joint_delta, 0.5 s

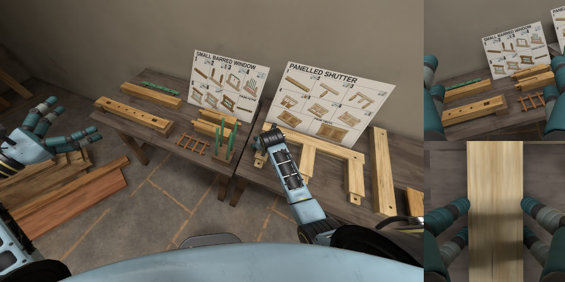R joints 3 10 -8 96 -7 -76 130, 506 -292 23, 40 -23 -89, -51 -86 0, 48, tips 19 -31 130, 19 33 131, -19 33 131, -19 -31 131. L joints -11 12 44 129 -87 74 -154, 436 317 361, 80 -60 -7, -60 -76 -25, 112, tips 19 66 131, 19 -66 131, -19 -66 131, -19 66 131. Torso joints 787. Base. Camera 124 -7 676, 56 -6 -83, -10 -100 0

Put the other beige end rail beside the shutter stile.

R518510496479511506502485t500525492i500460484m500461485r500538485 L500500500500500500499500 B500500500
